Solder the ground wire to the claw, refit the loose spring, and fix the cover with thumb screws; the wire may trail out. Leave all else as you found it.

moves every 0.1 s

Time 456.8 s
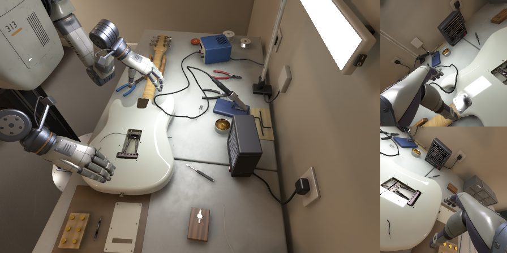C552 R429640322500600500599500486096t515488623i521606624m504606625r487607622l472604602e346566272 L457641407500600500401500514096t515512623i521394624m504394625r487393622l472396602e400657449

hold
B500503494
B500511479
B500522461
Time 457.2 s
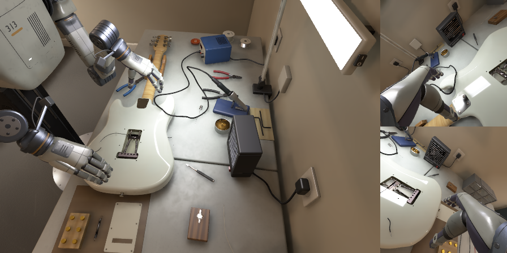C552 R426641321500600500598500483096t515488623i521606624m504606625r487607622l472604602e343566274 L457641405500600500402500518096t515512623i521394624m504394625r487393622l472396602e401657449

B499529448
B498531446
B498524457
B498514474
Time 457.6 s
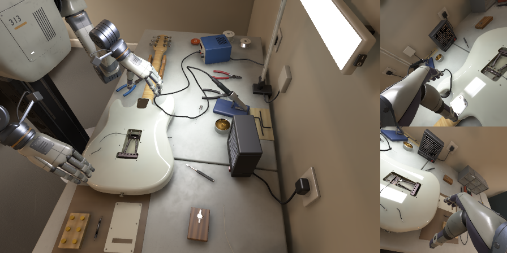C552 R414640323500600499595500469096t515488623i521606624m504606625r487607622l472604602e325566287 L456641402500600500405500531096t515512623i521394624m504394625r487393622l472396602e406657453

hold
hold
hold
hold
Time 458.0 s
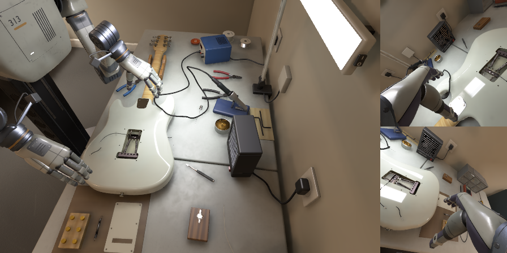C552 R414640322500600500595500469096t515488623i521606624m504606625r487607622l472604602e322566288 L456641401500600500405500532096t515512623i521394624m504394625r487393622l472396602e407657453

hold
hold
hold
Lt501500500i500499500
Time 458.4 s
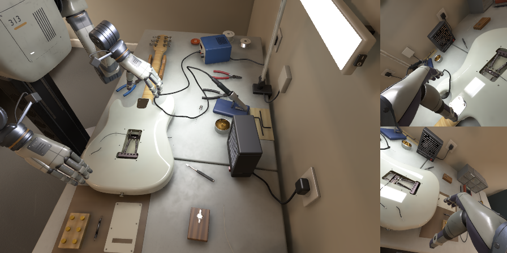C552 R414640322500600500595500469096t515488623i521606624m504606625r487607622l472604602e322566288 L456641401500600500405500532096t515512623i521394624m504394625r487393622l472396602e407657453

Lt520488503i501493497m500496500r500499500
Lt550458495i502483492m500486497r499491497l499498499
Lt558429477i504469479m500466488r498484494l495492495
Lt532413458i504471478m500467485r496471483l491486489
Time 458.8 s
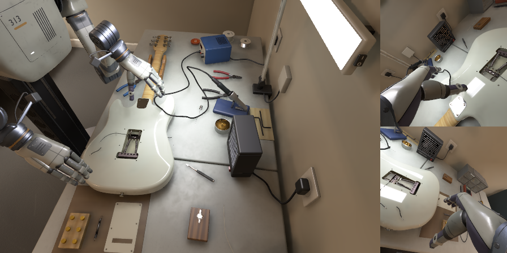C552 R414640322500600500595500469096t515488623i521606624m504606625r487607622l472604602e322566288 L456641401500600500405500532073t576458610i524372612m504367618r486380617l469391599e407657453

Lt492424457m501473483l491486487
Lt477455474i502491491r498486489
Lt483483491m500492492r499495495l497496495
Lt493498502i502500500m500508507r499500500
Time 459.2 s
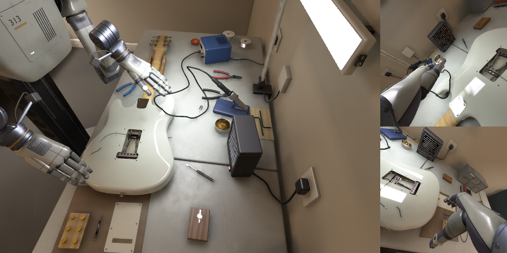C552 R414640322500600500595500469096t515488623i521606624m504606625r487607622l472604602e322566288 L456641401500600500405500532029t559399576i526361603m504348604r483360603l462381590e407657453

Lt494508510i502511509m500558523r501526515l500509506
Lt488515515i502521515m501602498r505580511l506548515
Lt480519514i502520512m501593453r507597470l515577489
Lt481515508i501515507m496548443r505565442l515565457
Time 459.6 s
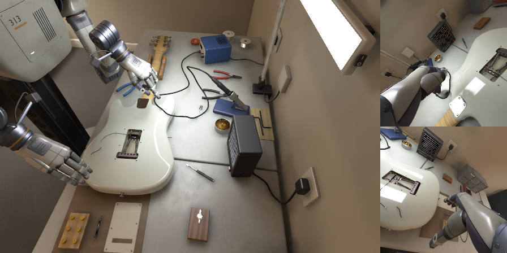C552 R414640322500600500595500469096t515488623i521606624m504606625r487607622l472604602e322566288 L456641401500600500405500532000t541416593i529386621m504458587r489456596l469452594e407657453

Lt488508504i500506502r502522452l514528453
Lt494503501i500501499
Lt499502500i501498498m501500493r500500495l501500494
L500500503i501497498m501499495r500500498l500500498
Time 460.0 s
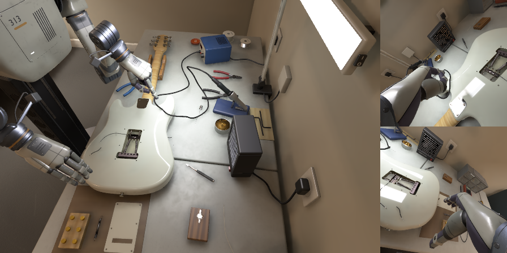C552 R414640322500600500595500469096t515488623i521606624m504606625r487607622l472604602e322566288 L456641401500600500405500532000t533421594i528394624m505460566r490463562l479464558e407657453

L502498514500498499500t500501500i501497498r500500498l500500498
L503496527499495497500t500501500i500496497r500500498l500500498e493505510
L505493543499493495500t499500500i500496497r500500498l500500498e489507516
L506492553499491494500i500496497r500499498e488508521
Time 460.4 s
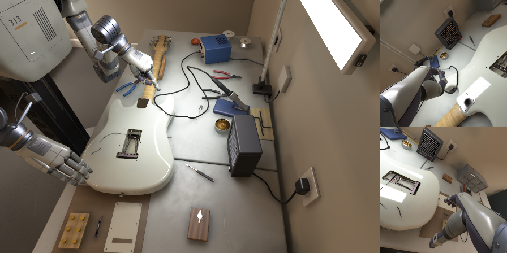C552 R414640322500600500595500469096t515488623i521606624m504606625r487607622l472604602e322566288 L458639412504600499403504526000t533422595i528394624m506460564r490464560l478464555e405658456

L507491559499490494500i501496497l500499499
L508492561499490494500i501496497e497507535
L509494554500491494500i501496497e501504538
L507497536e503502528
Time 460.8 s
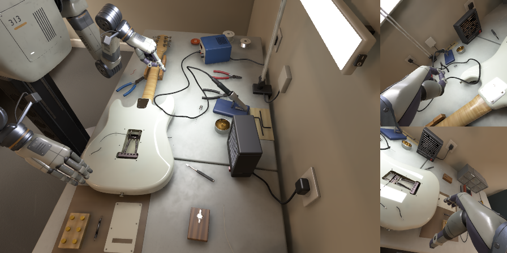C552 R414640322500600500595500469096t515488623i521606624m504606625r487607622l472604602e322566288 L461636433512599499402512513000t533422595i528394624m506460564r490463559l478463555e403661468

Le501500513
hold
L500500499
hold
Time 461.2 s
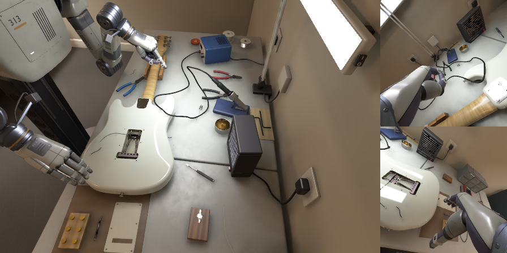C552 R414640322500600500595500469096t515488623i521606624m504606625r487607622l472604602e322566288 L462636435513599499402513513000t533422595i528394624m506460564r490463559l478463555e403661472

hold
hold
L502499499500500499500
L504497499500500497500e506499506
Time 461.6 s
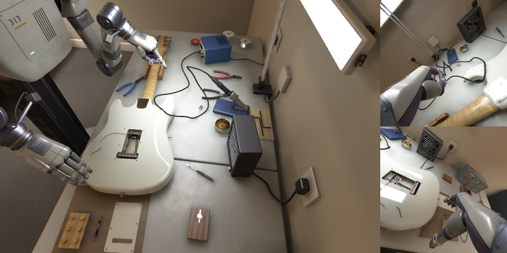C552 R414640322500600500595500469096t515488623i521606624m504606625r487607622l472604602e322566288 L462636435513599499402513513000t533422595i528394624m506460564r490463559l478463555e403661472

L506495499501500495500e510498512
L508494499501500494500e513496518
L510493498501501492500e515494522
L512492497501501491500e518492527
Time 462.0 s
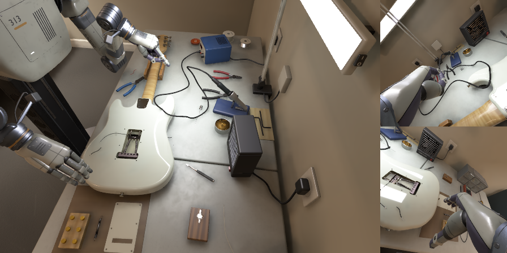C552 R414640322500600500595500469096t515488623i521606624m504606625r487607622l472604602e322566288 L466634435522598500403522514000t533422595i528394624m506460564r490463559l478463555e408660477

L513491497501502490500e521490531
L514490497501502489500e523486536
L514491497501503488500e524483540
L514493498501503488500e524479544
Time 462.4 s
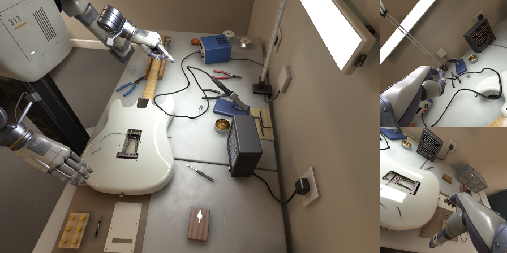C552 R414640322500600500595500469096t515488623i521606624m504606625r487607622l472604602e322566288 L471630433536593501408535516000t533422595i528394624m506460564r490463559l478463555e416655490

L514495500501503489500e524475547
L513498502502504490500e523470549
L513501505502504491500e521465550
L513505509502504492500e518460552
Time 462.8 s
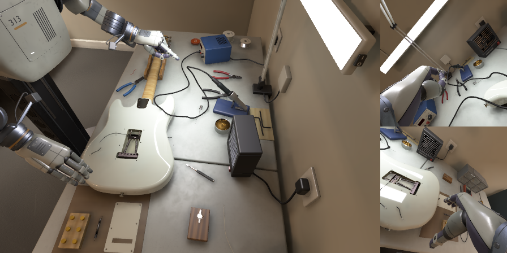C552 R414640322500600500595500469096t515488623i521606624m504606625r487607622l472604602e322566288 L477629434548588501414546522000t533422595i528394624m506460564r490463559l478463555e425644507

L513507513501503494500e514456552
L512510519501502496500e510452551
L511513525e505448550
L511515532501499500500e500446548
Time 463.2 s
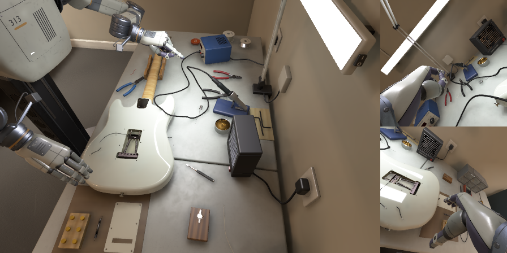C552 R414640322500600500595500469096t515488623i521606624m504606625r487607622l472604602e322566288 L482633442552585502417550524000t533422595i528394624m506460564r490463559l478463555e430627526

L510515538500498501500e494443545
L509515543500496502500e489444541
L508515548499494503500e484445538
L506513551498492504500e480448533
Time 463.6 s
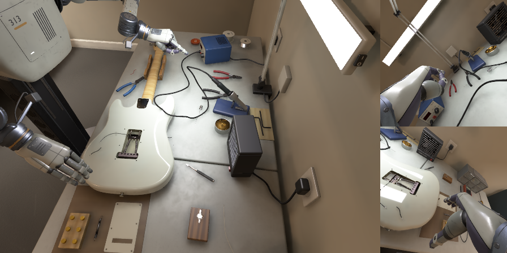C552 R414640322500600500595500469096t515488623i521606624m504606625r487607622l472604602e322566288 L485639458550587504414548519000t533422595i528394624m506460564r490463559l478463555e427607542

L504511555498490505500e476449531
L501509556497489505500e473451527
L499507556497489505500
L497505552496489504500
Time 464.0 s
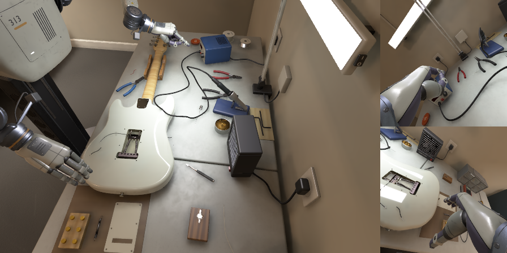C552 R414640322500600500595500469096t515488623i521606624m504606625r487607622l472604602e322566288 L485642479543590507410543505000t533422595i528394624m506460564r490463559l478463555e417588552

L495504549496489504500
L494503546496488503500
L493502541496489503500e475475509
L493500535496490502500e478479506
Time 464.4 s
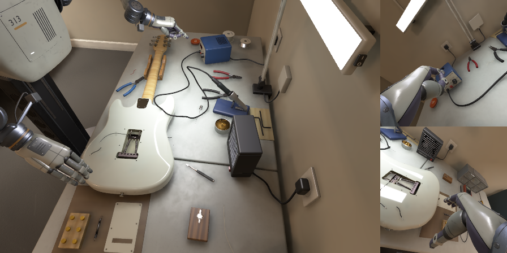C552 R414640322500600500595500469096t515488623i521606624m504606625r487607622l472604602e322566288 L483644495538592508409539490000t533422595i528394624m506460564r490463559l478463555e407576557

L493499529496492501500e479483505
L494500522497494501500e485489502
L496500515498496501500
L498500508
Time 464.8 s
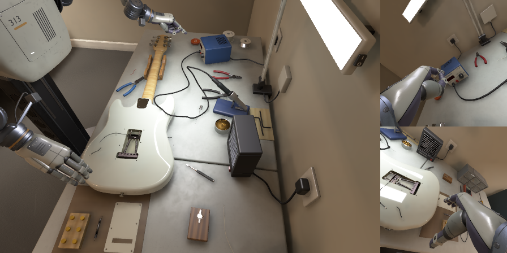C552 R414640322500600500595500469096t515488623i521606624m504606625r487607622l472604602e322566288 L481643503537593507409537482000t533422595i528394624m506460564r490463559l478463555e401571558

L499500503500499500500
hold
hold
hold
L504510501
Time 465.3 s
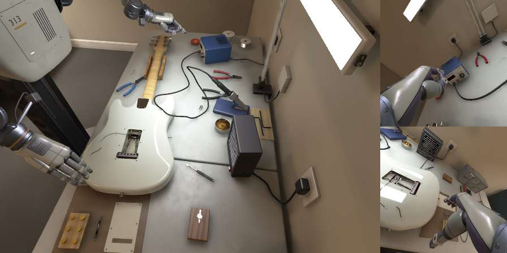C552 R414640322500600500595500469096t515488623i521606624m504606625r487607622l472604602e322566288 L481644504537593508409538481000t533422595i528394624m506460564r490463559l478463555e400571558

L508522502
L513538503
L516547503
L517552503500499500500
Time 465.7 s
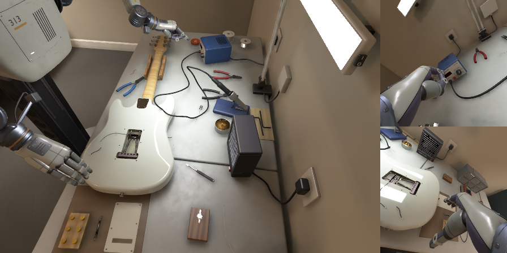C552 R414640322500600500595500469096t515488623i521606624m504606625r487607622l472604602e322566288 L485655504537593508409538481000t533422595i528394624m506460564r490463559l478463555e406577557

L517552503
L515547503
L512538503
L507523502
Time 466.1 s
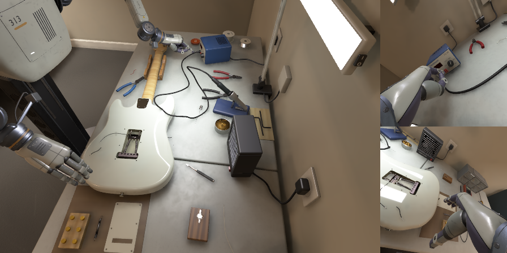C552 R414640322500600500595500469096t515488623i521606624m504606625r487607622l472604602e322566288 L491673505537593508409537480000t533422595i528394624m506460564r490463559l478463555e415588553

L503509501
hold
hold
L507502501
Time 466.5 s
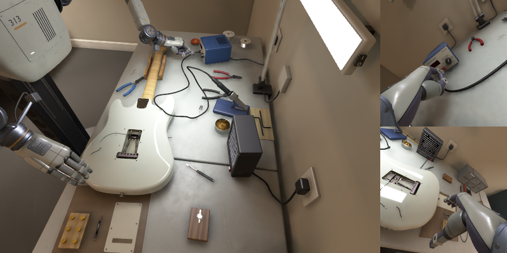C552 R414640322500600500595500469096t515488623i521606624m504606625r487607622l472604602e322566288 L492675506537593508409538480000t533422595i528394624m506460564r490463559l478463555e416589553

L513505503500499500500
L517505503500498500500
L515503503
L511500502
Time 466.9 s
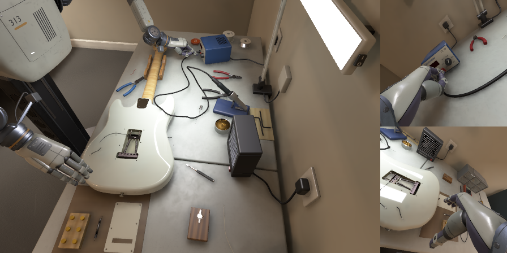C552 R414640322500600500595500469096t515488623i521606624m504606625r487607622l472604602e322566288 L497677506537593508410538479000t533422595i528394624m506460564r490463559l478463555e418592551

L508499502
L505497501
L505496501
L505495502i500496497
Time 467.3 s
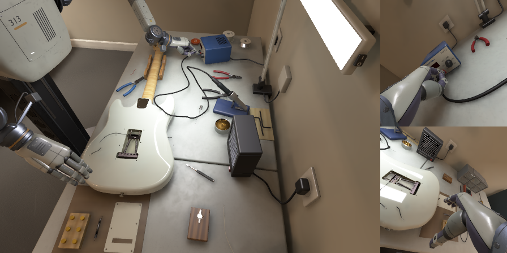C552 R414640322500600500595500469096t515488623i521606624m504606625r487607622l472604602e322566288 L499676507536593508410537479000t533422595i528396625m506460564r490463559l478463555e418592551

L506495502i500494496
L506495502i501492495
L507496502i501490494
Li501489495
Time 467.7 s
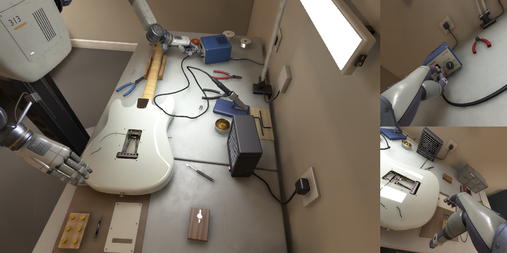C552 R413640322500600500595500469096t515488623i521606624m504606625r487607622l472604602e322566288 L501675507536593508410537479000t533422595i528398623m506460564r490463559l478463555e418591551

Li501490495
Li501488495
L501499501i501488496
L492496499i501487496
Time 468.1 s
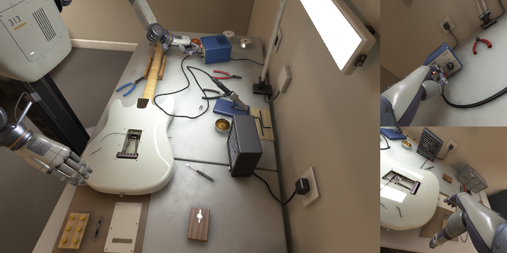C552 R413640322500600500595500469096t515488623i521606624m504606625r487607622l472604602e322566288 L501674507537593508410537479000t533422595i528398621m506460564r490463559l478463555e418591551

L481490496i501487496
L473477494i501493498
L470464492i500502502
L474451494i500506504
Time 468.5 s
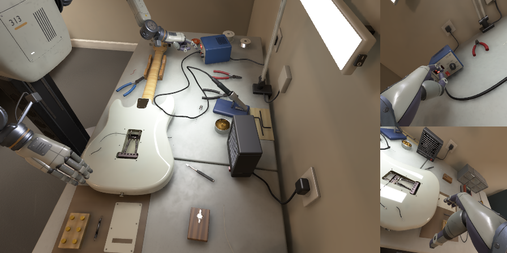C552 R414640322500600500595500469096t515488623i521606624m504606625r487607622l472604602e322566288 L493667506537593508410538479000t533422595i529386619m506460564r490463559l478463555e414586554

L480447495i500504503
L485449496
L488455497
L492471498
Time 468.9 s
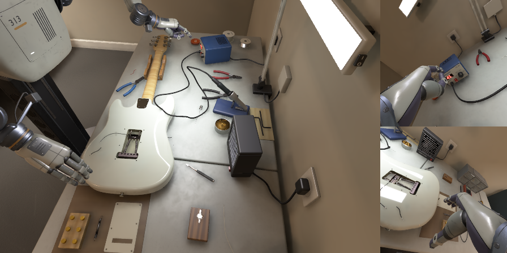C552 R414640322500600500595500469096t515488623i521606624m504606625r487607622l472604602e322566288 L486648504537593509410538479000t533422595i529390621m506460564r490463559l478463555e405575557

L496486499
hold
hold
hold
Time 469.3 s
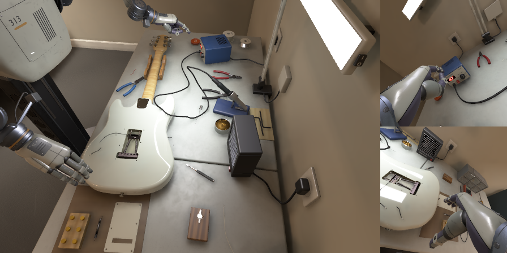C552 R414640322500600500595500469096t515488623i521606624m504606625r487607622l472604602e322566288 L485645504537593508410538479000t533422595i529390622m506460564r490463559l478463555e403573558

Lt500502502i499500500
Lt499515515i497501501m500502511r500502504l500500501
Lt493547531i495502502m499490540r500501528l502504513
Lt489573527i494505503m499459556r497472557l500493541
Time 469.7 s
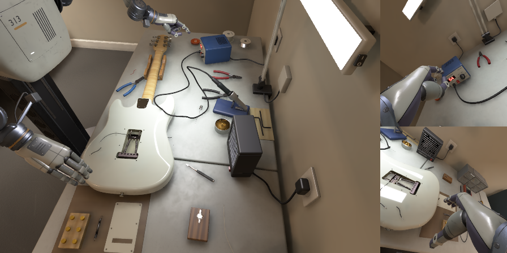C552 R414640322500600500595500469096t515488623i521606624m504606625r487607622l472604602e322566288 L485645504537593508410538479000t531439612i526390622m506462581r490466568l479465559e403573558

Lt487565513i495504501m498436544r497443556l494460551
Lt488546498m499446519r498439531l494429529
Lt493523496r500462506l496445506
Li500497499m500490499r500483498l498475495
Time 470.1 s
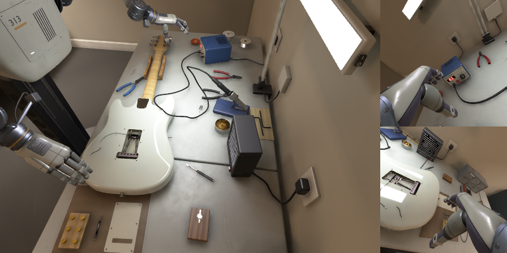C552 R414640322500600500595500469096t515488623i521606624m504606625r487607622l472604602e322566288 L485645504537593508410538479096t516508624i521398625m504397626r488404624l473404606e403573558

Lt499504499r500489498l499494497
Lm500498500l499496498
L501500500l499496498
L503502497499501500500
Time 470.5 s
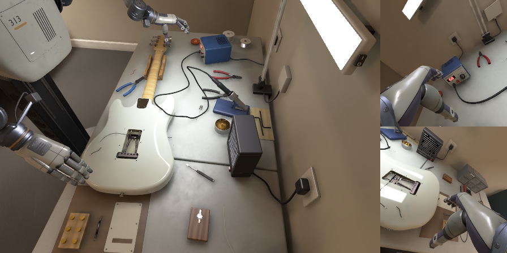C552 R414640322500600500595500469096t515488623i521606624m504606625r487607622l472604602e322566288 L485645504537593508410538479096t515512623i521396625m504393625r488394622l472396602e403573558

L508504493498503501500
L513507487496506501500
L519510481494509502500
L524512474492512502500
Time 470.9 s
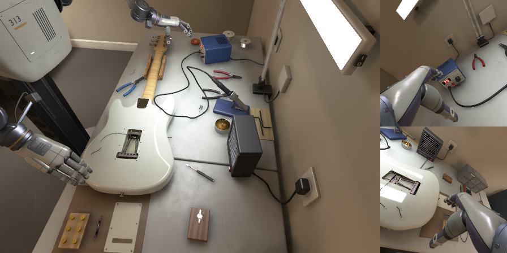C552 R414640322500600500595500469096t515488623i521606624m504606625r487607622l472604602e322566288 L489647499536593502408535483096t515512623i521396625m504393625r488394622l472395602e406576557

L529512468490515501500
L532511462488517501500
L534509457486519500500
L535505452484520499500
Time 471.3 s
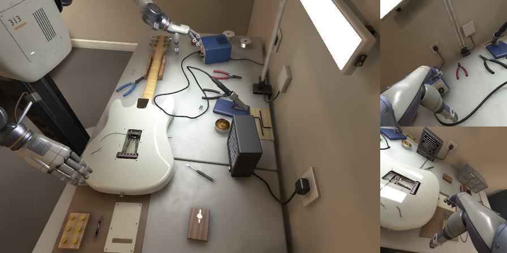C552 R414640322500600500595500469096t515488623i521606624m504606625r487607622l472604602e322566288 L500651485532593481405532498096t515512623i521396625m504393625r488394622l472395602e414584554

L535501449483521498500e528520486
L534495446482522496500e530522482
L532489444481523495500
L529484444481524493500
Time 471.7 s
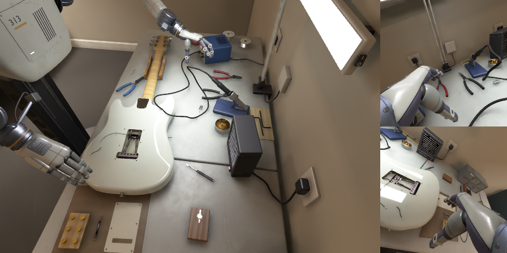C552 R414640322500600500595500469096t515488623i521606624m504606625r487607622l472604602e322566288 L512650464526584453409537517096t515512623i521396625m504393625r488394622l472395602e424592548

L526479447480523492500
L522474451480522490500
L518472456480520490500
L514470461481519489500e525517473
